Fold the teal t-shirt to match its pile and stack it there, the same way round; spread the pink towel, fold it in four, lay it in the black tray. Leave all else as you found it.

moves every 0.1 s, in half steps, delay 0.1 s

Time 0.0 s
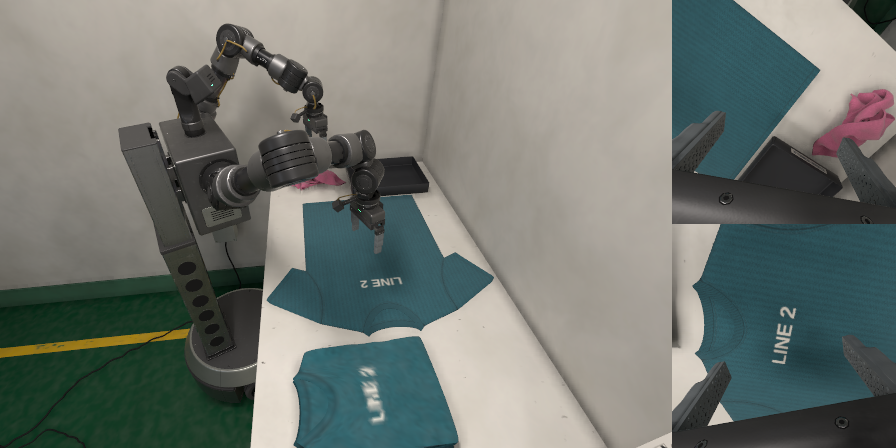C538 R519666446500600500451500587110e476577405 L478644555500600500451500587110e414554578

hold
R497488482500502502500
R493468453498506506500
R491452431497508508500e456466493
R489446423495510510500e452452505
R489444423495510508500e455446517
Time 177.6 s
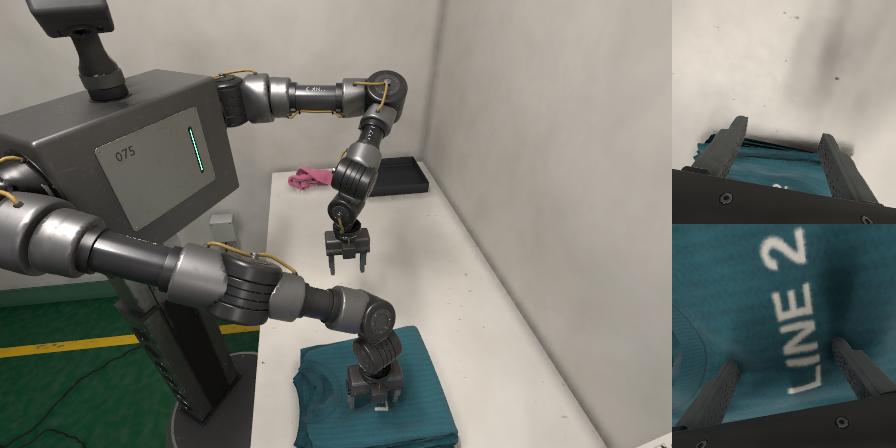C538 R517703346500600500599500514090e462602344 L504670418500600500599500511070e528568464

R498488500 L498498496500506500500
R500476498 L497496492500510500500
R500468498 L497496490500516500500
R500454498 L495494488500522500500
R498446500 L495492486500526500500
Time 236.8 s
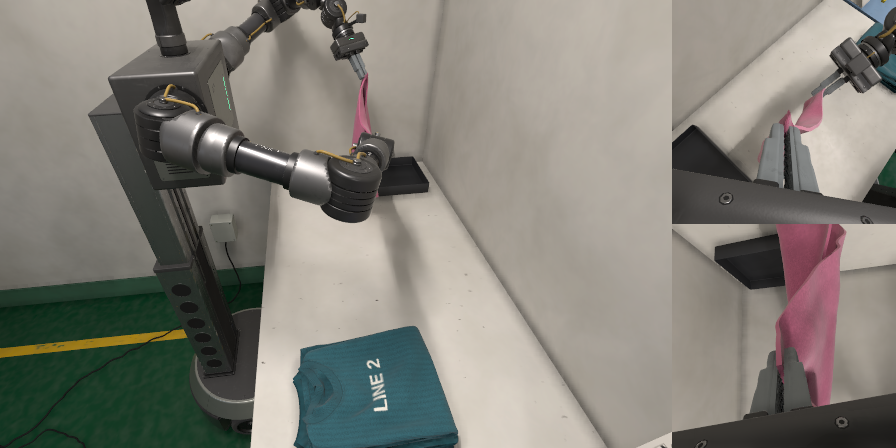C538 R530624507514548587402521504003e506579387 L522577544544578456423508437004e448532618

R515476483485508491500e508452505 L515500511498480498500
R515476483485508491500e506454502 L515502509498480498500
R517474485483508491500 L515502509498482498500
R517476487482506493500 L515502511500482496500
R517476487482506493500 L515502513500482498500
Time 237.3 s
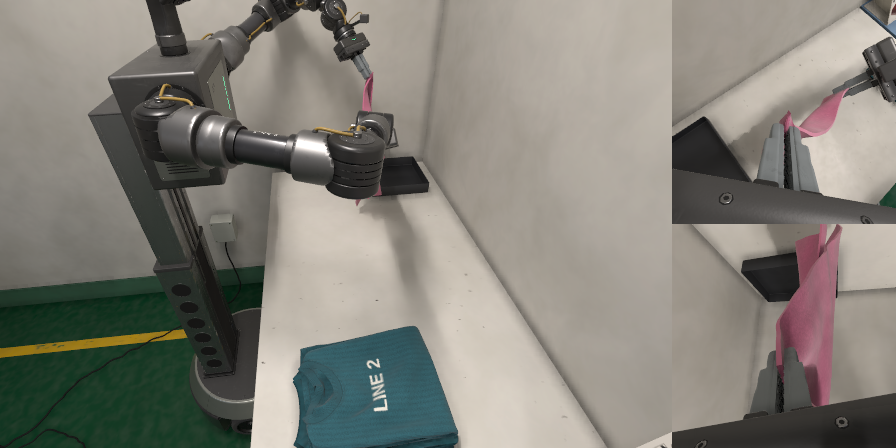C538 R534618503523558578405529507003e508567388 L526578546552577463434508425004e449532617

R515474487485506491500 L515502511498482498500
R515472487485508491500 L515502511498482498500
R515472487485508491500 L515502511498480496500
R515472489483508491500 L515500511500480498500
R515472489483506491500 L515502511500482498500
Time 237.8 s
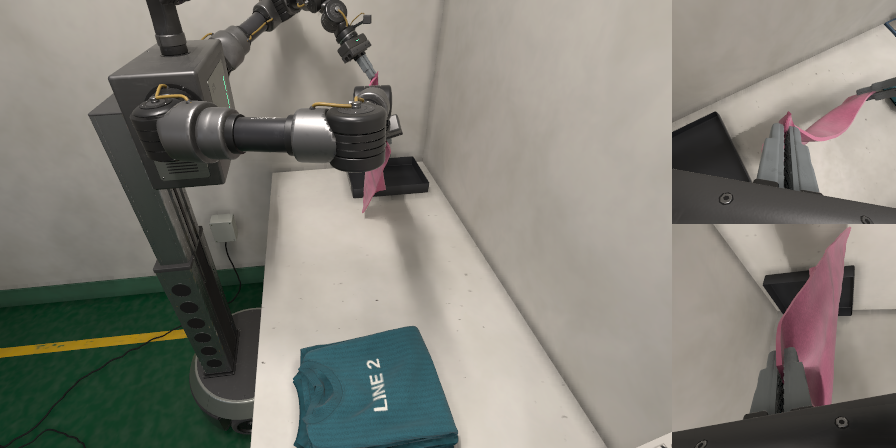C538 R538612500532566568407537508003e508556392 L530579549559575471447509416004e450531616

R515470491485506491500 L515502511498482498500
R517470491485508491500 L515502511498482498500
R515470493485508491500 L515502511498482498500
R515468493483508491500 L515502511500482498500
R515470491483506491500 L515502511500480498500
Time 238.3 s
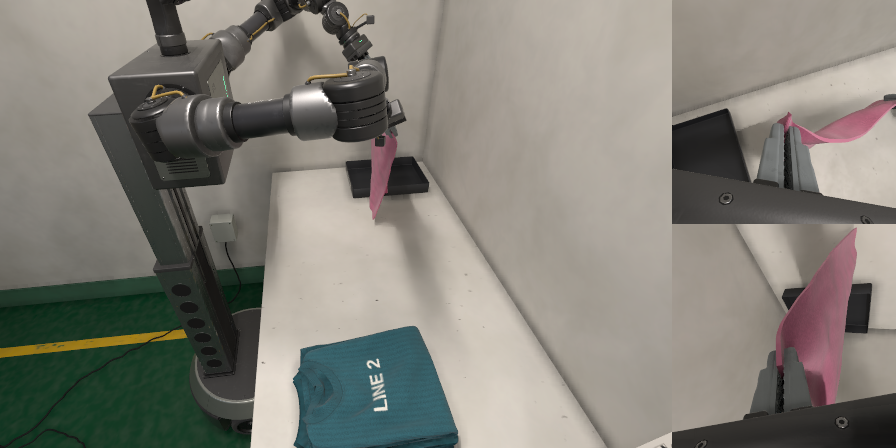C538 R542605498541571557411545508003e508545398 L534579552564574479460508409004e453531614

R515468493484506493500e492448534 L515500511498482498500
R515468493484508493500 L515500511498482496500
R514468495485508491500 L515502511498482498500
R512468497483508491500 L515502511500480498500
R514468497483508491500 L515502511500480498500
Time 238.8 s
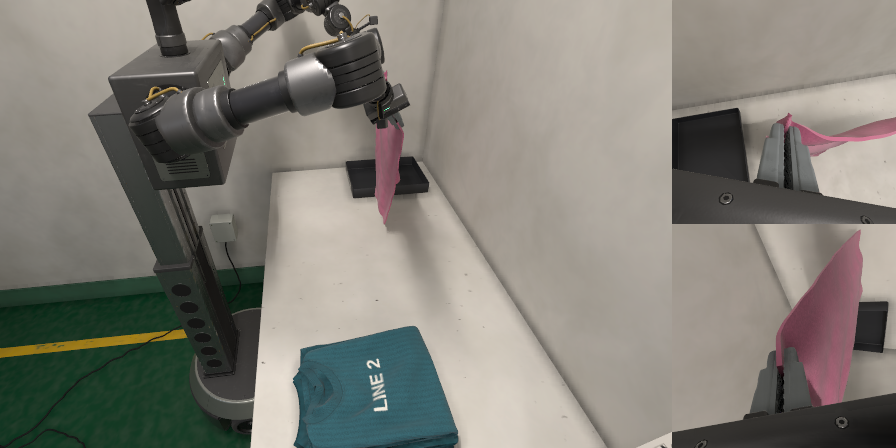C538 R546597496549575544415551507003e506534406 L538580555567573489475507403004e456530611

R514466497483506491500 L515502511500482498500e511488485
R514466497485506491500 L515502511498482498500
R512466499485508491500 L515500511498482498500
R512466501485508491500 L513502511500482498500
R512466501485508491500 L513502511500482498500
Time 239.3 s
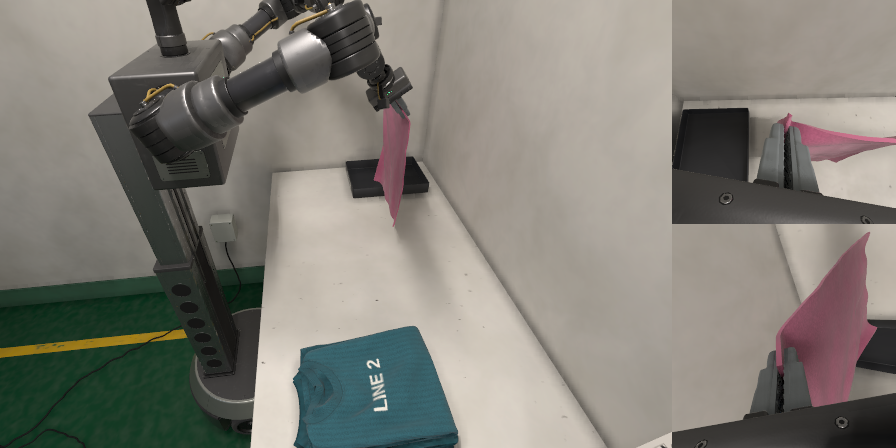C538 R549589496556577531419558504003e502525416 L542580558569572498491507401004e459528607

R510470501486506493500 L511502511500484498500
R508474501486506493500 L511500509500486498500
R508480501490504493500 L508500507500490498500
R506482498492504495500 L506500506500490498500
R504488498494502498500 L504500504
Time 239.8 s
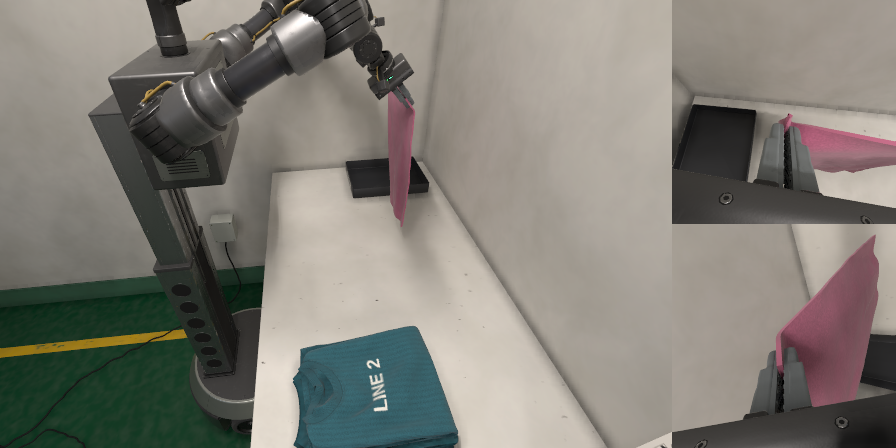C538 R552582497562576520422563501003e499520424 L545581560570571506502506400004e462527604

R504492498494502498500 L504500504500496500500
R502496498
L500502502500498500500
hold
hold
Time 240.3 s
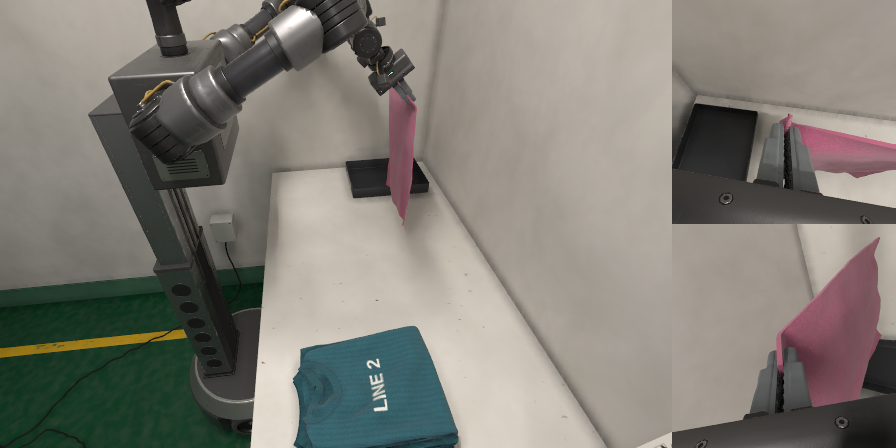C538 R552581497563576517423564500003e498519426 L545581560570571507505505400004e462527604

hold
hold
hold
hold
hold
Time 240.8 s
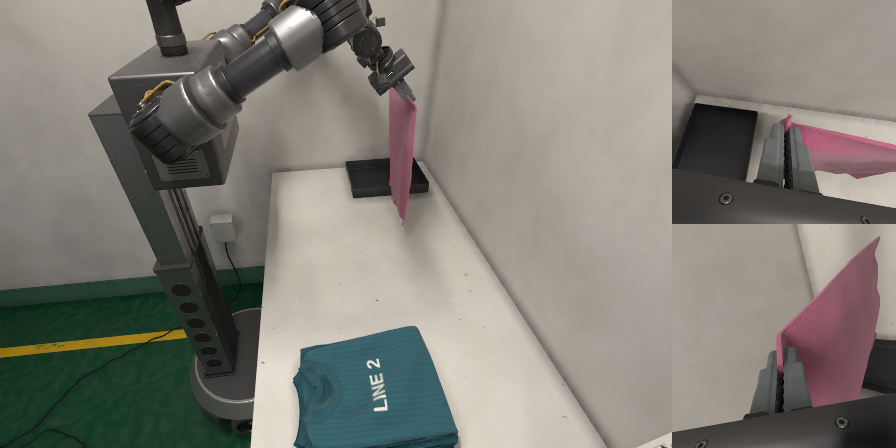C538 R552581497563576517423564500003e498519426 L545581560571571507505506400004e462527604

hold
hold
hold
hold
hold
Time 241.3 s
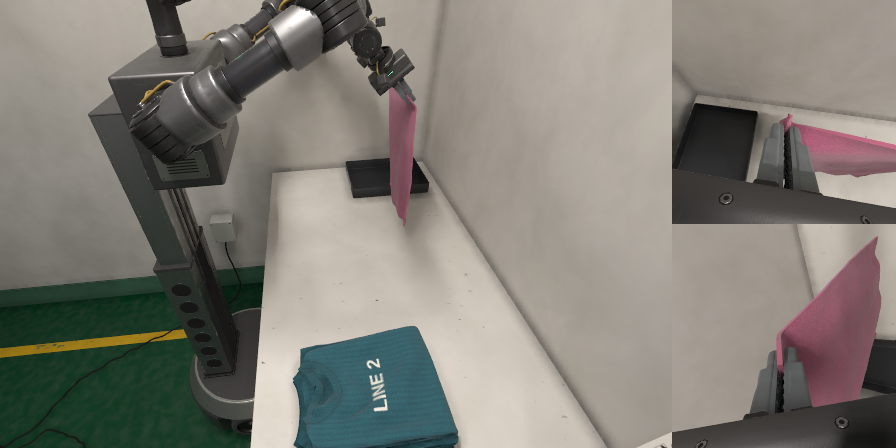C538 R552581497563576517423564500003e498519426 L545581560571571507505506400004e462527604

hold
hold
hold
hold
hold
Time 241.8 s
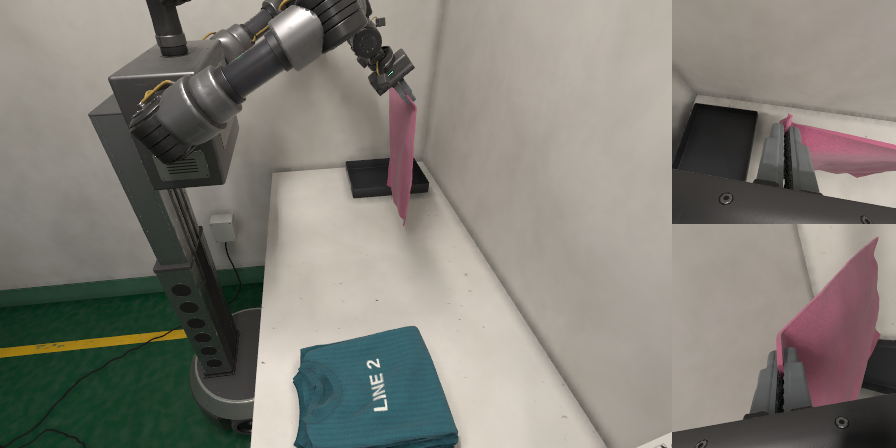C538 R552581497563576517423564500003e498519426 L545581560571571507505506400004e462527604

hold
hold
hold
hold
hold
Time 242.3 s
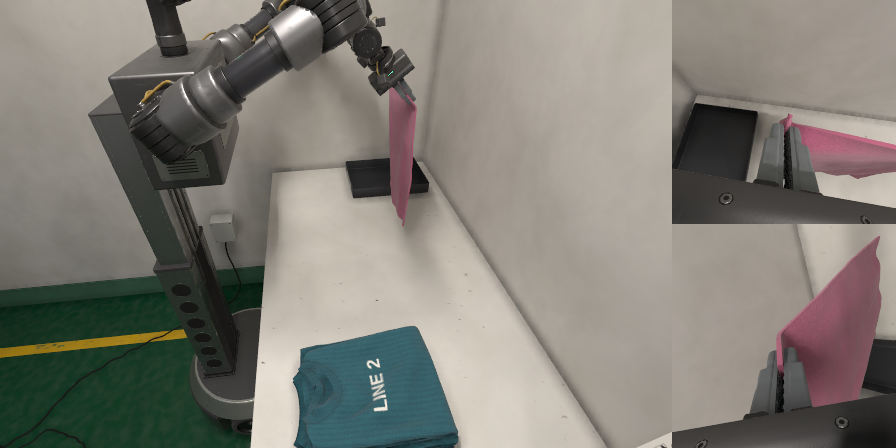C538 R552581497563576517423564500003e498519426 L545581560571571507505506400004e462527604

hold
hold
hold
hold
hold
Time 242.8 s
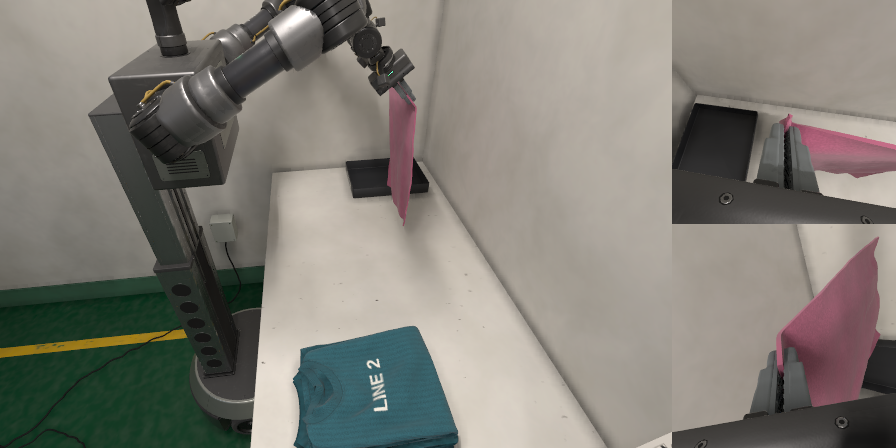C538 R552581497563576517423564500003e498519426 L545581560571571507505506400004e462527604

hold
hold
hold
hold
hold
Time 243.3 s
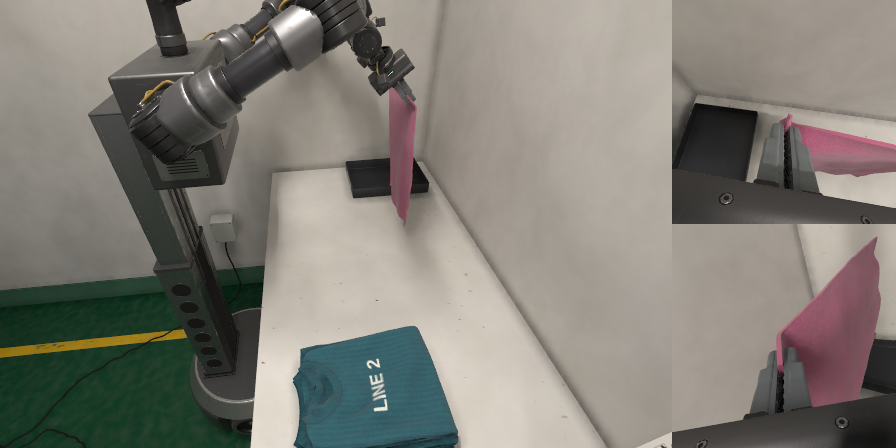C538 R552581497563576517423564500003e498519426 L545581560571571507505506400004e462527604

hold
hold
hold
hold
hold
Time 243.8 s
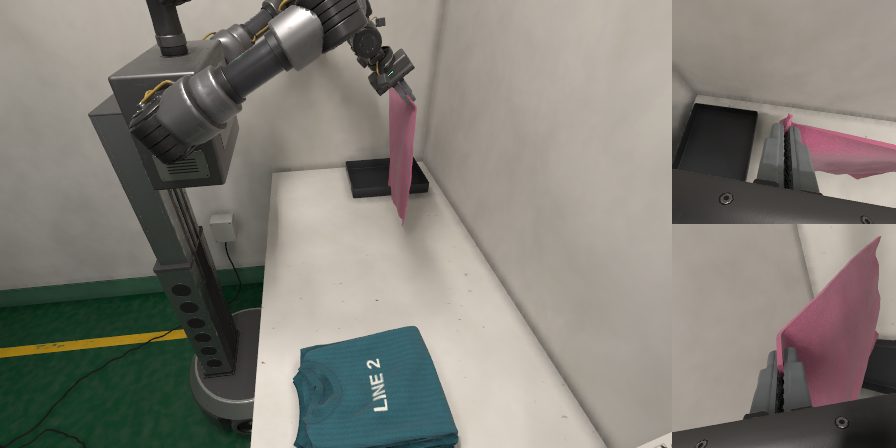C538 R552581497563576517423564500003e498519426 L545581560571571507505506400004e462527604

hold
hold
hold
hold
hold
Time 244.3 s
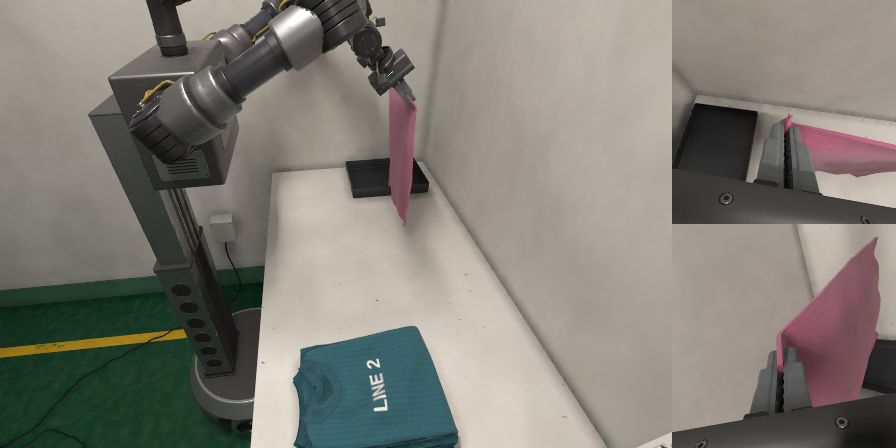C538 R552581497563576517423564500003e498519426 L545581560571571507505506400004e462527604

hold
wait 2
R504500498500500498500 L502500502
R510500499 L508500505
R518502499500502494500 L516502505502500498500
R526502502501502492500 L524502506502500496500
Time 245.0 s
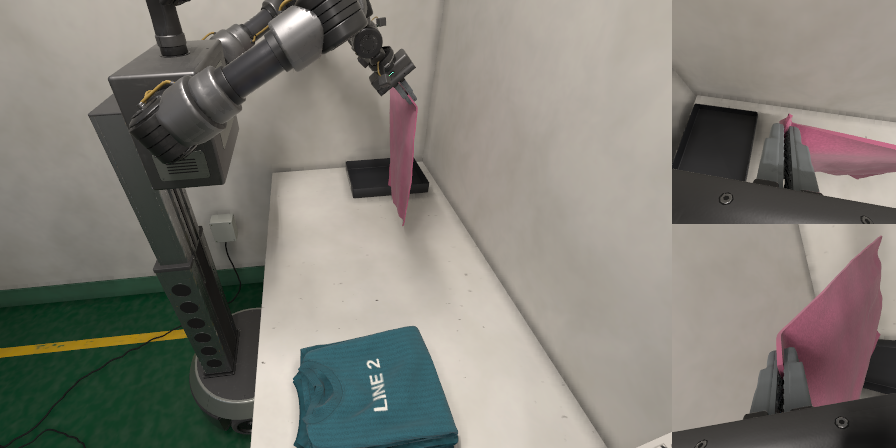C538 R554581497564575517424565500003e499519426 L547581560571570507505506400004e463528604

R534504502501502490500 L534504508502498494500
R542504503499502490500 L541502509503498492500
R550504505499502486500e503510514 L547504509503500490500
R558504506499502484500e503512516 L555504512503500490500
R566504508499502482500 L563506512501500488500
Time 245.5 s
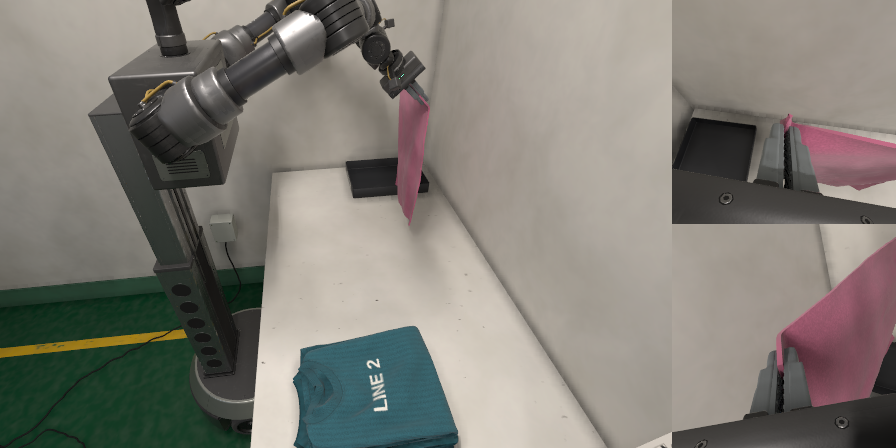C538 R564582498571568516430572501003e500522430 L557582562575566508505506400004e466531602

R570506509499502482500 L569508515501500486500
R568512509499502480500 L565512514503500486500
R556520506501502482500 L555520512503500488500e517522491
R530536502501502486500 L528534506
R500548496 L500546502
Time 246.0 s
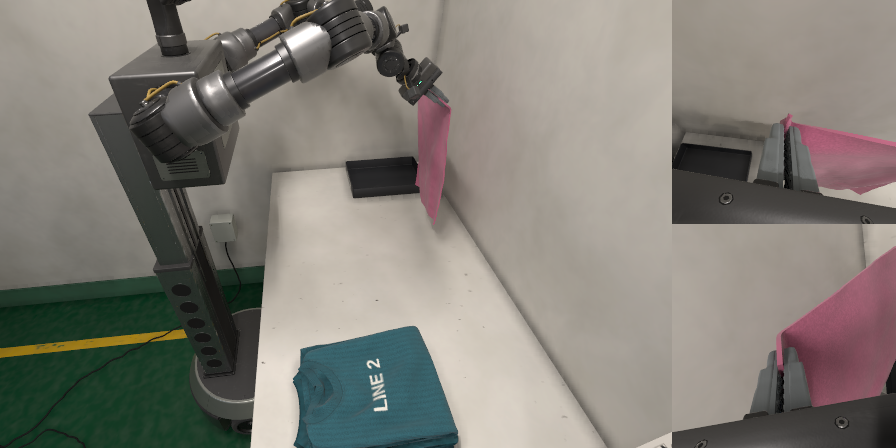C538 R578586501580558515441580502003e502529434 L572586564580559509506507400004e470537600

R472558494500500498500 L470556498
R454558493500500504500e509516493 L454560497500498502500
R444560492498500506500e506514496 L444560496500498506500
R443558490497500508500e506514496 L442560496499500508500
R441560490499500508500e506518496 L440560496501500510500
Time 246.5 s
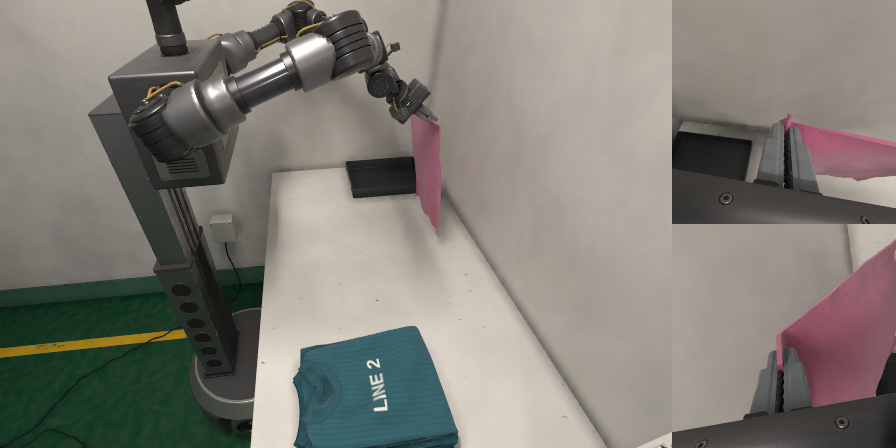C538 R568600500578560515439579501003e504534433 L561600563579561508506506400004e469543605

R441560490499500510500 L438560496501500510500
R439562490499500510500 L438558494499500510500
R439560490499500510500 L438558494499500510500
R439558490497500510500 L438558496499500510500
R439560490497500510500 L436560496499498510500
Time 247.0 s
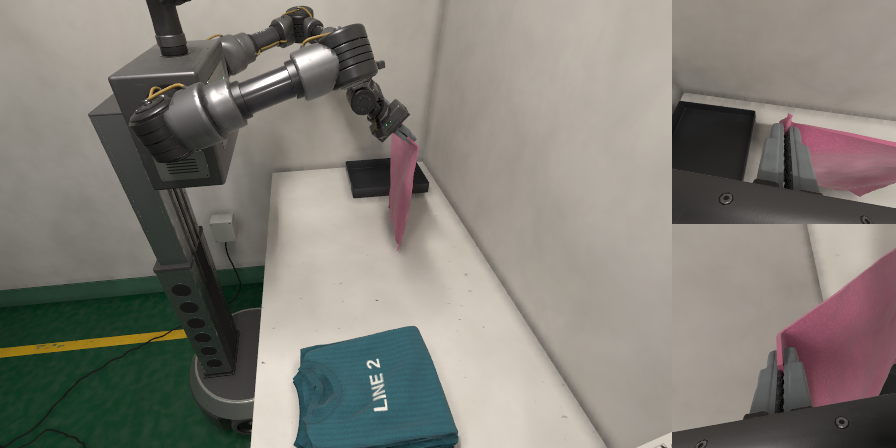C538 R554614498573566516433574500003e506540433 L547614561574567508505506400004e467548608

R439560490497500510500e503522512 L438560496499498510500e498516506
R441560490499500510500e503522512 L438560494501500510500e500516502
R439558490499500510500 L438558494501500510500e498516504
R438558492497500510500 L438558494499500510500
R438558492497500508500e499524522 L438558496499498510500
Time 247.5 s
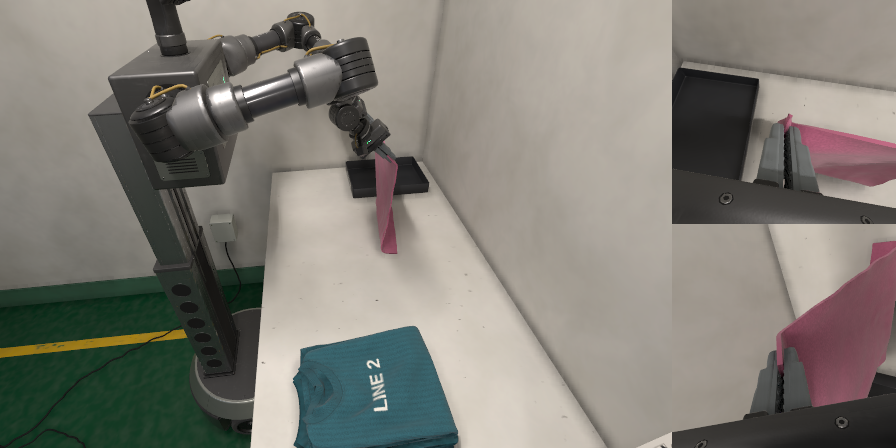C538 R539628496568572515428569499003e506546437 L532628559569572507505505400004e467553609

R438560492497500510500e494512528 L436560496499500510500
R438560492499500510500e494514528 L438560496501500510500
R439558490497500510500e496524524 L438558496499500510500
R437560490497500510500e496532526 L438560494499500510500
R439558490497500510500e496538524 L438558494499500508500
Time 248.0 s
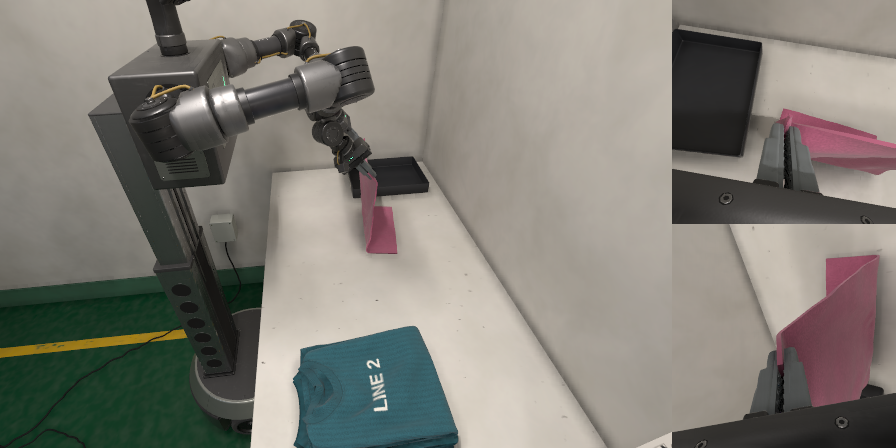C538 R524643495562577515423563498003e505551444 L517643558563577506504505400004e467561610

R440558492499500508500e494536524 L438558496501500508500
R440558494499500508500 L438558496501500510500
R440558494497500508500 L440558496499500510500
R440560492497500510500 L440560496499500508500
R440560494499498510500 L440560498499500508500
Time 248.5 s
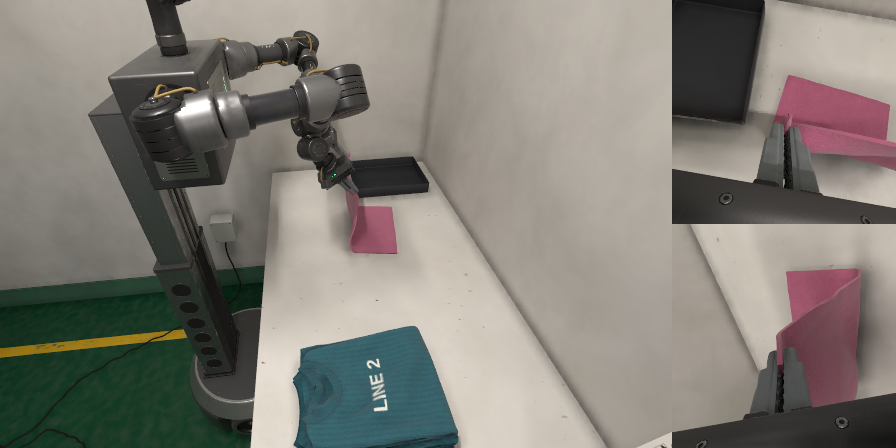C538 R510657493557581515419558497003e503562451 L503657557558581506504504400004e467570609

R440558494499498508500 L440560498499500508500
R440558494497500508500 L440558496499500508500
R440558492497500508500 L440558496499500508500e490544499
R438558494499500508500 L438558496499500508500e486546501
R438558492499500508500 L438560496501500510500e478554506
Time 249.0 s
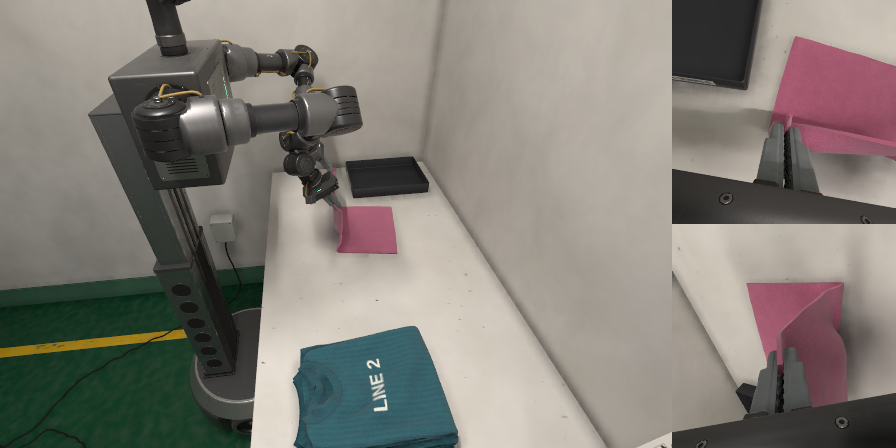C538 R496671492552584515415553496003e500575456 L489671555553585505504504400004e465582609

R440558494497500510500e485562511 L438558496501500510500e465560514
R440560492497500510500e484564505 L440558498499500508500e452558521
R442560494499500508500e483564507 L442560496497500508500
R440560494499500508500e477558512 L442560496499500508500
R442560494497500508500e480558507 L444558494499500508500
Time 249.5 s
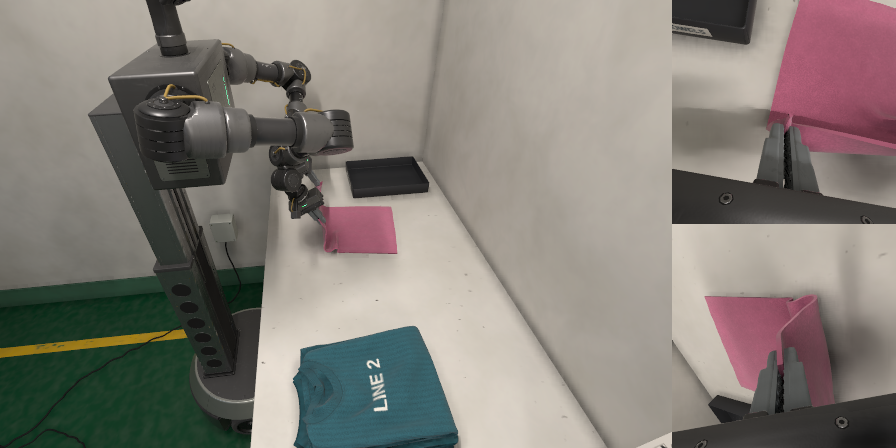C538 R483684491547587514412548496003e496587459 L476685554547588505504504400004e457594613

R444562492499498508500e478564495 L444558494500500506500
R447562490499498508500e479572483 L446558494500500506500
R449558490499500508500e480578469 L450554495500500506500e445546508
R453554491499500508500e480572471 L456550495498500506500e452542503
R458550493500500506500e480564471 L460548497498500506500e454542499
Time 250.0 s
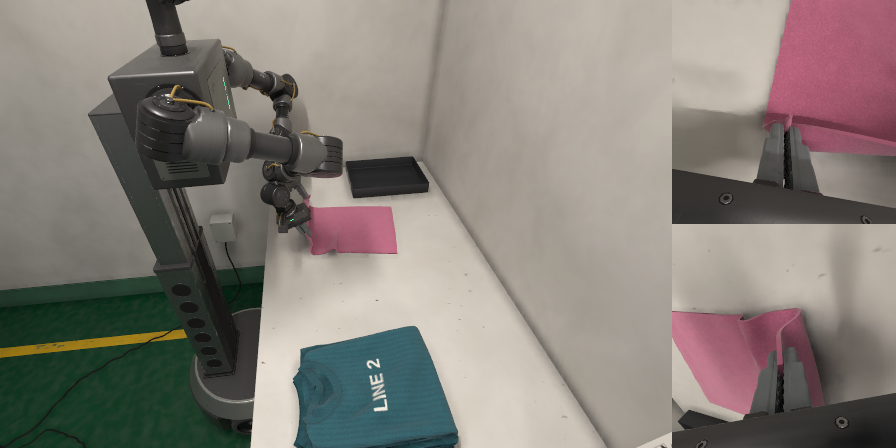C538 R469700490540590514409541494003e489607456 L462700553541591505504504400004e440608616

R462544493500500506500e480558469 L466542498500500504500e466534496
R468536496e482554467 L472534498e472530494
R474530494500500504500e484546469 L476528498500500502500e474526496
R478524495e488534475 L480524499500500502500e476522500
R484516497500500502500e493522485 L486516499500500502500
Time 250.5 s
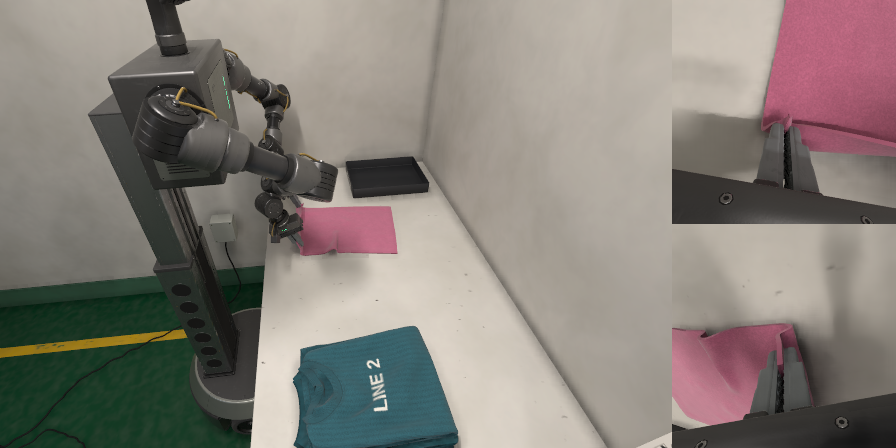C538 R462708489538592514408539494003e484619450 L455708552538592504503503400004e433616615

R488512497498500502500 L490510501
L494506502
hold
hold
hold
R492502495500500504500 L494500500500500504500
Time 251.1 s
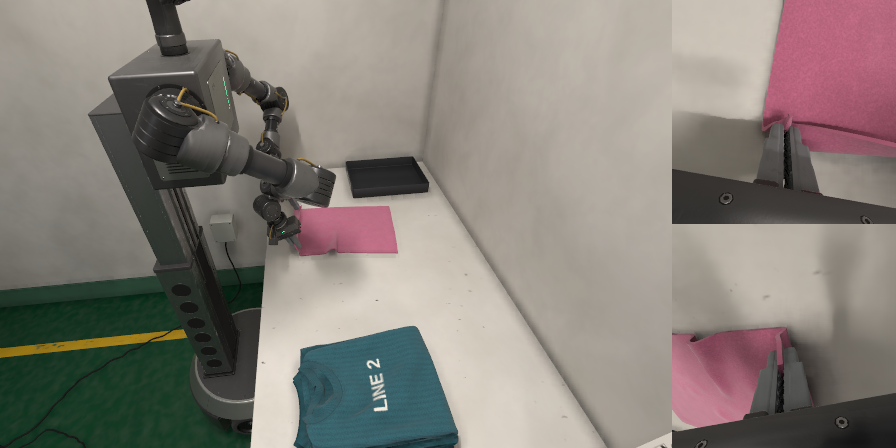C538 R461710489537592514408538494003e483621449 L454710552538593504503503400004e432617614

R486504497500500506500 L486502499500500506500
R478506497499500510500 L478504499499500510500
R472506496499498512500 L472506498499500510500
R468506494499498512500 L470506498499500512500
R468506496499498512500e497514482 L468506498499500512500
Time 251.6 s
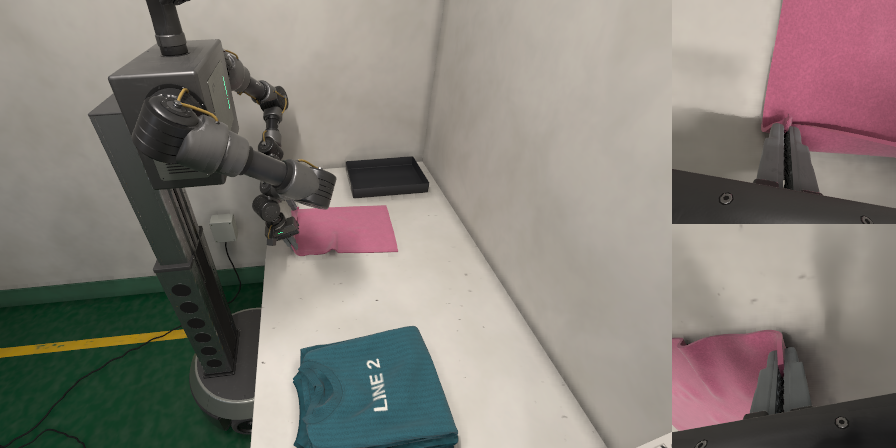C538 R456711488531594514406532493003e483622447 L449711551532595503503502400004e431617615

R470506496497500512500e497518480 L470506498499500512500
R472506496497500512500e498520476 L470506498499500512500
R474506494497500512500 L472506498499500512500
R474506496499498512500 L474506498499500512500
R476506496499498512500 L474508498499500512500
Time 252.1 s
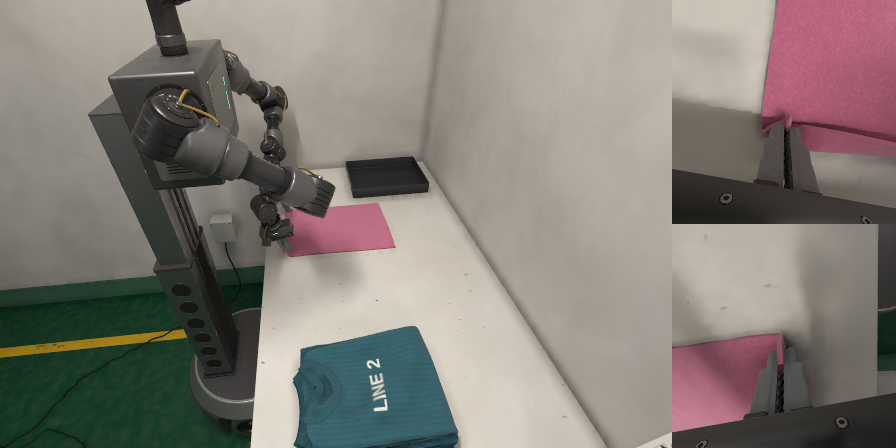C538 R450712488522597512403523492003e482625443 L443712551523597502503501400004e432617614

R476506496499498512500 L476508500499500512500
R480506497499500512500 L480506501501500512500
R482504497499500510500 L484504501501500510500
hold
R496502498 L494502502
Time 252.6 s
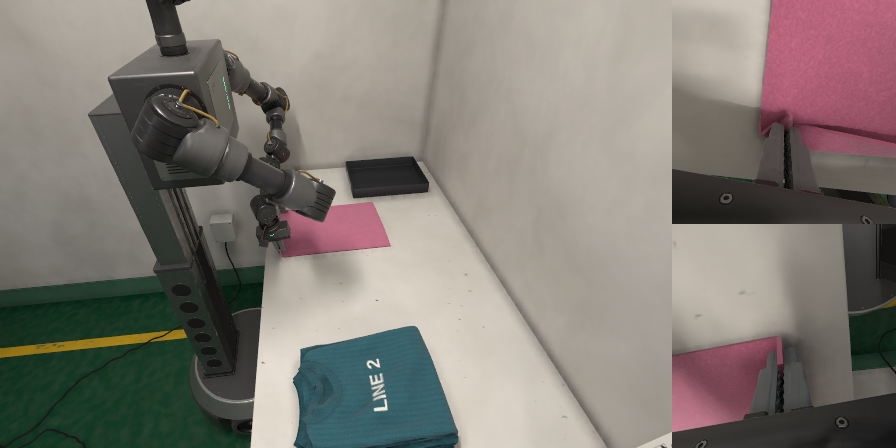C538 R445714487513598512402515491003e482626441 L438713550514599502503501400004e434618613

R498502498
hold
hold
R500502498500500502532 L500502502500500500512
hold
hold
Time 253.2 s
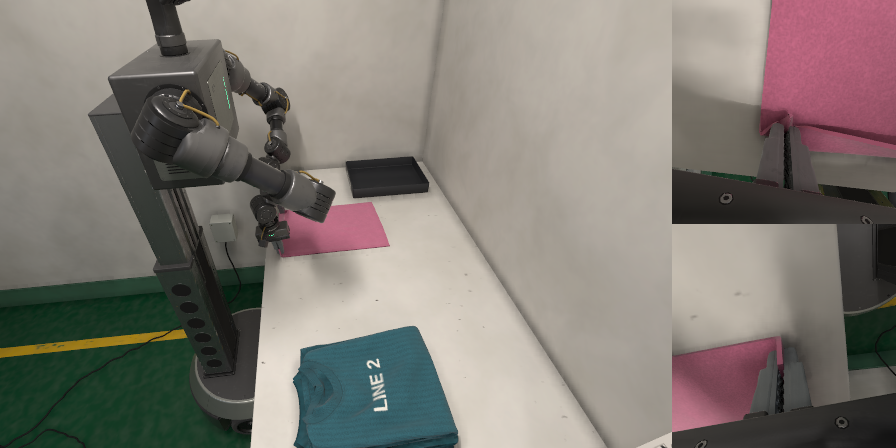C538 R444714487513598512401514491004e482626441 L438714550514599501503501400005e433618613

hold
hold
hold
R494498500 L494498498
R482498497 L482498497
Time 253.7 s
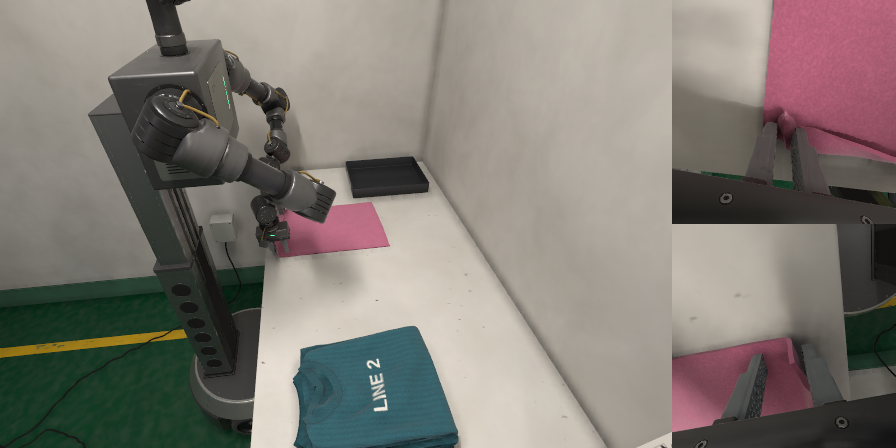C538 R444714487512598512401514491035e482626441 L437714551514599502503501400016e433618613

R468498496500500504500 L470498496500500500503
R458496495497498514500 L464498496
R460484495497498520500 L464490494500500500509
R468472496497498520500e512488499 L466478496
R486456497499498514500e520476507 L478462497500500500505
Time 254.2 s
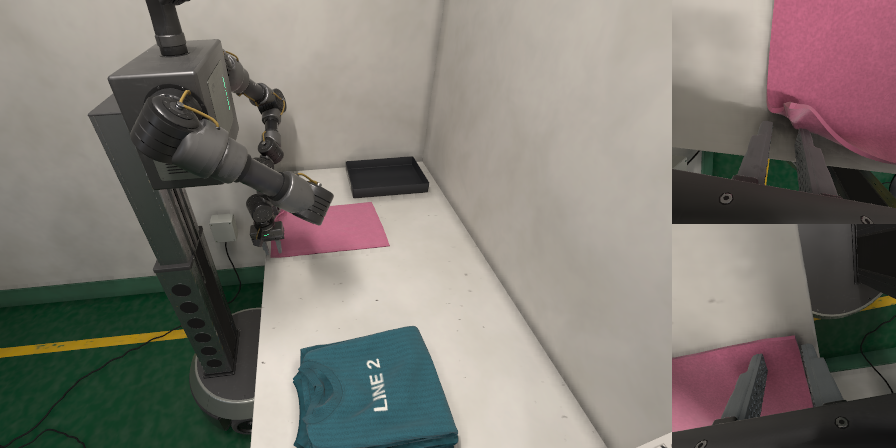C538 R436712486503599511401504490035e482627441 L430712550514599502503501400025e428619614

R506440500e529458520 L492444497
R524430504e542434531 L514432499498500500505
R540430507e550414535 L534430502
R546436503e545420523 L545438509
R534456502e529448510 L537458511
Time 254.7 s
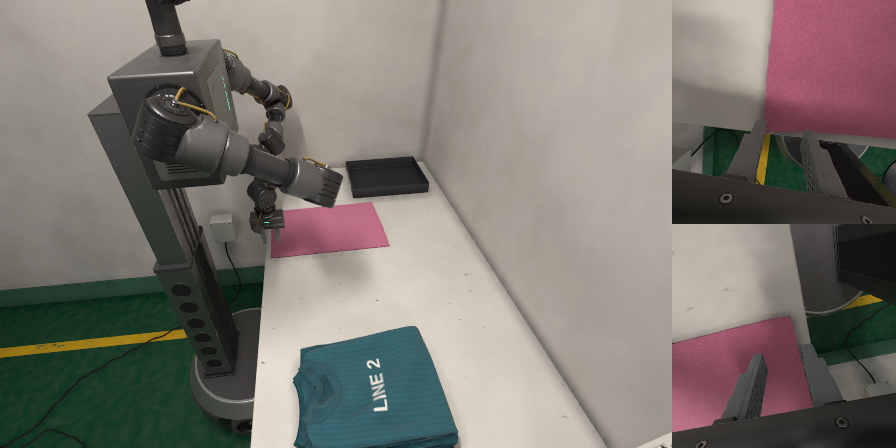C538 R440697487499599511401500489035e491611446 L431698549514599500503499400035e446613609

R514480499 L517482509
R500496500 L502498504504500500500
hold
hold
hold
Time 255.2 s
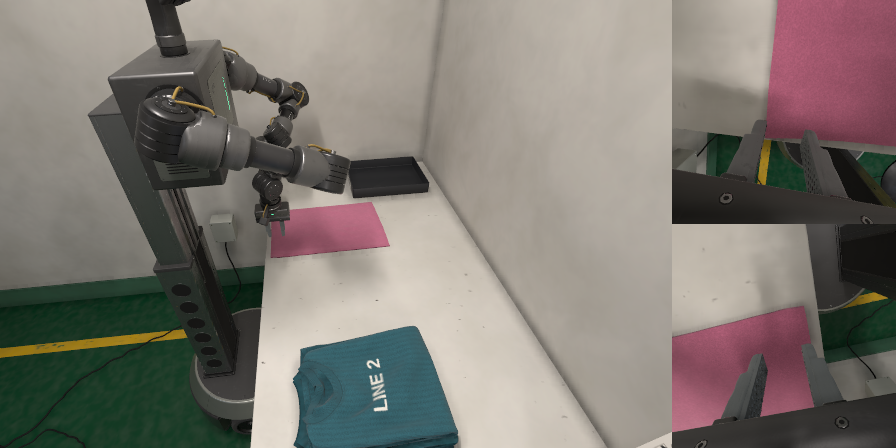C538 R443692487499599511401500489035e493609447 L435694550514599501503501400035e455611604

hold
R510500501500496500500 L500498496
R520498499498492498500 L501496490500502502500
R538496499496486496500 L503496480
R554494498496480496500 L506494474500504504500e558492442
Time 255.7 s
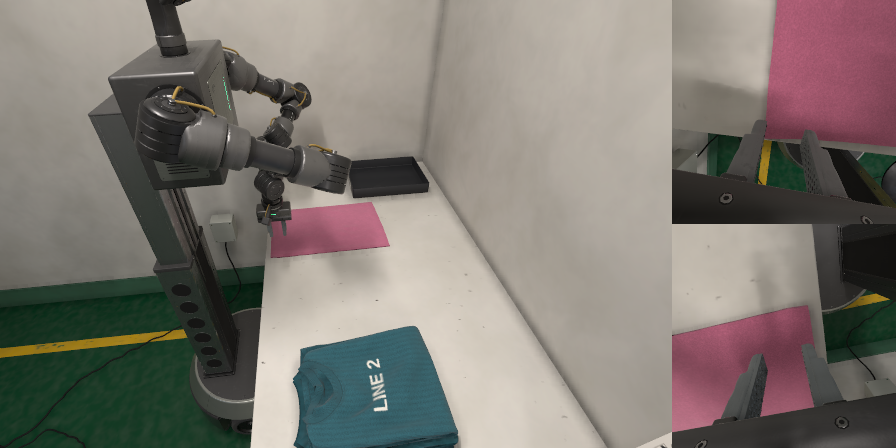C538 R446692487499600510401501485035e495607445 L435693549513599501502501400035e459611600

R572492499496476496500 L508492466500504504500e578484419
R580492499494472496500 L510490465502504504503e585478406
R584490500494470496500 L511490463502504504500e575478401
R584490500494470494503 L509490462502504504500e564480410
R584490500494470494500 L509490462500504504500e547480421
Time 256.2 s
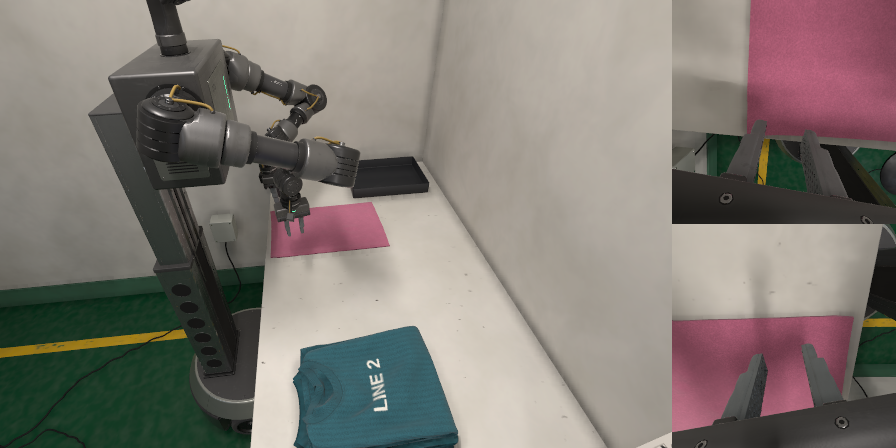C538 R464690487501600505407503463035e501598440 L437691541510599501499501400038e477607578

R584490500494468494500 L509490460500506504500
R586490500494468494500 L509488460500506504500
R586492500494470494500 L509490460502506506500
R584492500494470496500 L509490460502504506500e526476446
R584490500494470496500 L509490460500504504500e528468442
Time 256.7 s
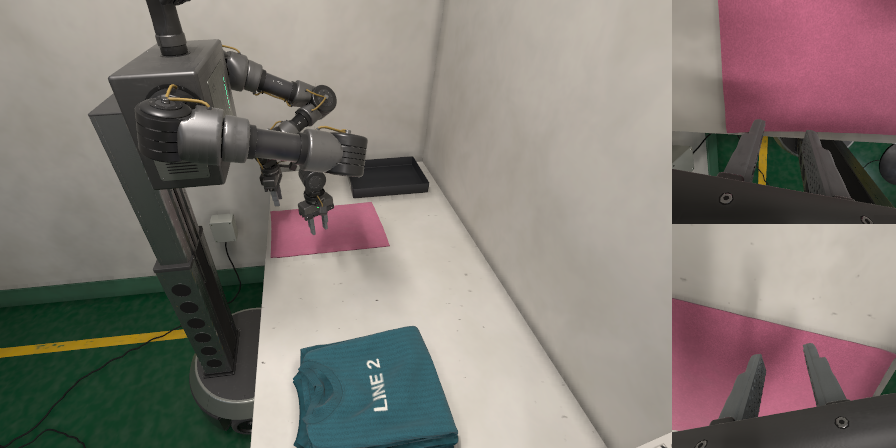C538 R485688486505600501420505440038e504590437 L439689531507600501494501400038e484603563

R584490500494470494500 L509490460500504504500e524470445
R584490500494470494500 L509488460500504504503e519476455
R582490502494470494500 L509488460500504504500
R584490502494470494503 L509490462500506504500
R584490502494470494500e501474512 L509490462500506504500
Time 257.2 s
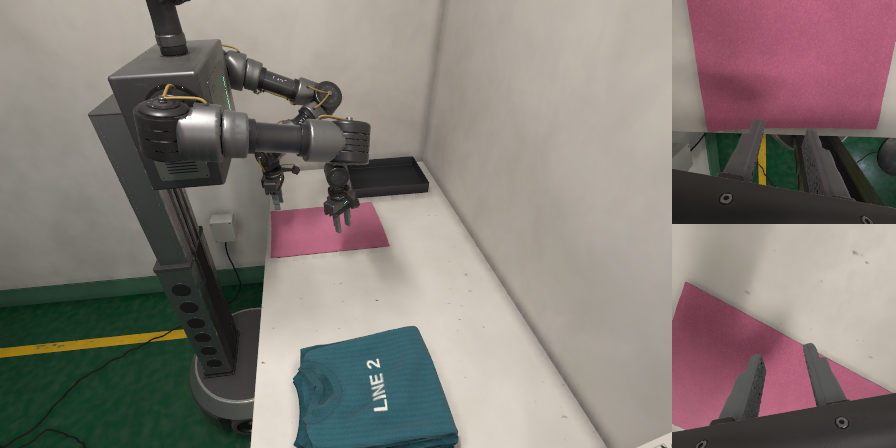C538 R506686486510599498439504421038e506583438 L442686521503600500491501400041e489597551

R586490500494468494500e501472514 L509490460500504506500
R584490500494468494500 L509490460500504506500
R584490500494470494500 L509490460500504504500
R586490502494470494500e495500510 L509488460500506504500
R586490502494470494500e494512506 L507490462
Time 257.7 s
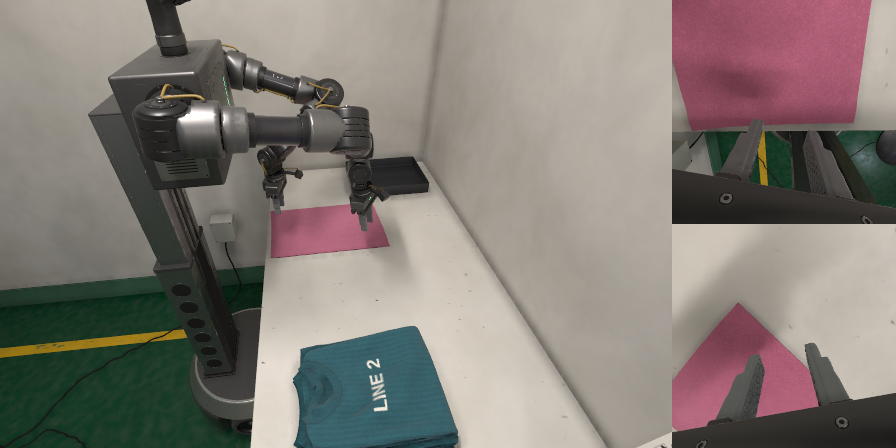C538 R527684487515599496462502408041e506578442 L444684512499600500486500401041e491593544

R576492501496472494500e495516508 L508490466500504504500
R564494500496476494500e495514512 L506492470500504504500
R546494499496482496500e495510512 L505494478
R530496500498488498500 L503496484
R516496501
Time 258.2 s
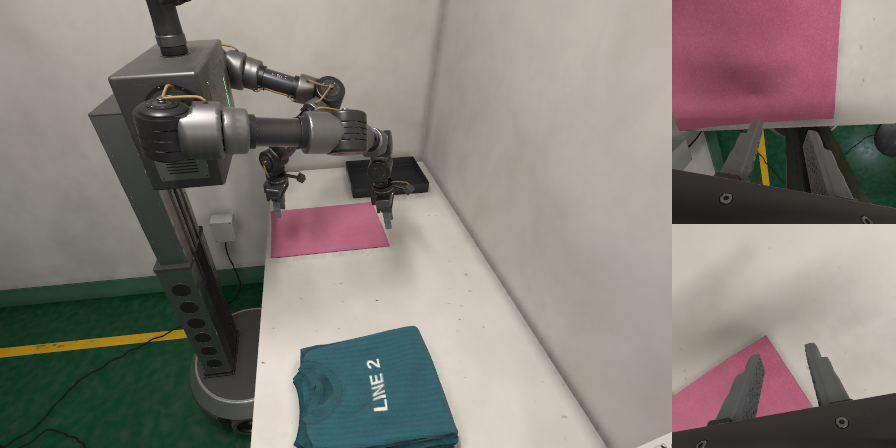C538 R544682487520598496481500402041e504581444 L446682504497600500483500401041e491590540

hold
hold
hold
B500500504
B500500517
R500500502 B500500536
